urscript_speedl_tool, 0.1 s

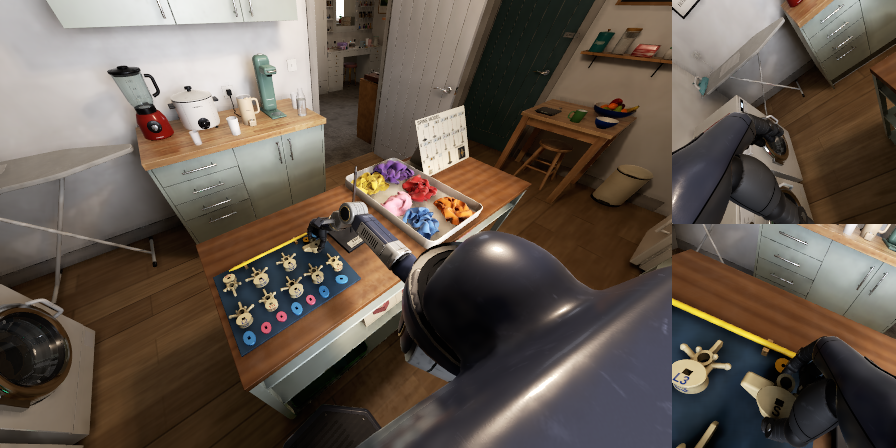R -79 639 545, -26 95 -19, -58 0 81, 33, tips 16 12 124, 15 77 125, 6 44 67, -10 40 60, -21 39 54. L -564 263 48, 0 100 0, 64 0 -76, 96, tips 15 12 123, 21 -106 124, 4 -106 125, -13 -107 122, -28 -104 102. Base. Head -40 45. Camera 1537, 0 70 71, 100 0 0

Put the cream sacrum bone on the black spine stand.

speedl(in_tool([0.032, 0.008, -0.164, 0.00, 0.00, 0.00]), a=5) # right
rq_move(207) # right
set_thumb([0.000, -0.011, 0.010]) # right
set_index([0.000, 0.010, 0.010]) # right
set_middle([0.000, 0.000, -0.018]) # right
set_ring([0.000, 0.000, 0.000]) # right
set_little([0.000, 0.000, 0.000]) # right
speedl(in_tool([0.000, 0.000, 0.000, 0.00, 0.00, 0.00]), a=5) # left
rq_move(0) # left
set_thumb([0.000, 0.000, 0.000]) # left
set_index([0.000, 0.000, 0.000]) # left
set_middle([0.000, 0.000, 0.000]) # left
set_ring([0.000, 0.000, 0.000]) # left
set_little([0.000, 0.000, 0.000]) # left
set_base([0.000, 0.000, 0.00])
set_head([0.00, 0.00])
